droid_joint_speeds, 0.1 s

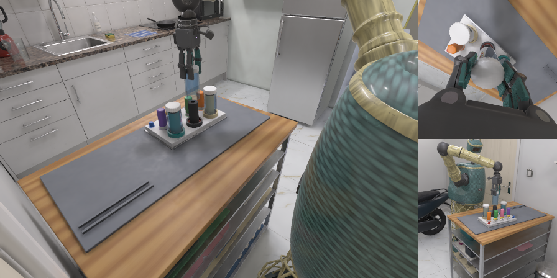R joints 146 38 40 108 -52 -73 32, 683 -213 260, 0 -1 -100, -23 97 -1, 54. Torso joints 591. Base. Camera 168 403 546, 47 -65 -60, -82 -57 -2

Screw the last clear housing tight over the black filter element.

[-0.02, 0.00, -0.02, 0.03, -0.02, 0.07, 0.00, 0.60, 0.000, 0.000, 0.000, 0.00]
